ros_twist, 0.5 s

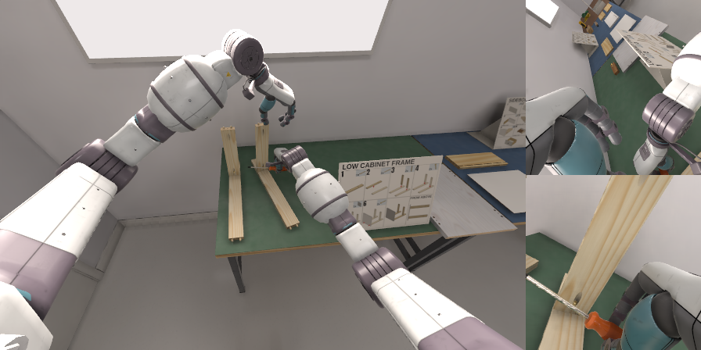R 825 -46 871, 19 9 -98, 98 9 20, 6, tips 21 39 153, 24 77 155, 9 55 80. L 729 -17 1194, 30 13 -95, -25 97 5, 38, tips 21 -29 153, 34 -87 155, 9 -87 154. Base. Head 2 46. Camera 124 3 1538, 70 3 -72, 4 -100 0

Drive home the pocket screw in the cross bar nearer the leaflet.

right_twist: {linear: {x: -0.019, y: -0.005, z: 0.025}, angular: {x: -0.10, y: -0.11, z: -0.02}}
right_gripper: {position: 0.000}
right_thumb: {thumb_x: 0.000, thumb_y: 0.000, thumb_z: 0.000}
right_index: {index_x: 0.000, index_y: 0.000, index_z: 0.000}
right_middle: {middle_x: 0.000, middle_y: 0.000, middle_z: 0.000}
left_twist: {linear: {x: 0.000, y: 0.000, z: 0.000}, angular: {x: 0.00, y: 0.00, z: 0.00}}
left_gripper: {position: 0.044}
left_thumb: {thumb_x: 0.000, thumb_y: 0.005, thumb_z: 0.000}
left_index: {index_x: 0.000, index_y: -0.006, index_z: 0.000}
left_middle: {middle_x: 0.000, middle_y: -0.007, middle_z: 0.000}
cmd_vel: {linear: {x: 0.000, y: 0.000}, angular: {z: 0.000}}
head: {pan: 0.00, tilt: 0.00}
